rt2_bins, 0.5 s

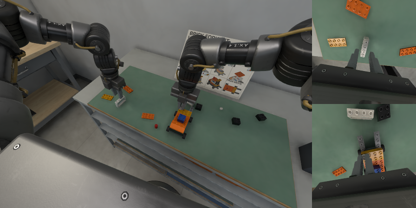R 512 31 97, 0 0 -100, -15 -99 0, 8. L 480 362 95, -1 0 -100, -25 -97 0, 29. Base. Head 19 52. Camera 121 25 584, 59 20 -78, 33 -94 0

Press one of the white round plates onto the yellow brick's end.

0 129 128 127 128 128 128 255 128 128 128 128 128 128 187 128 128 128 128 128
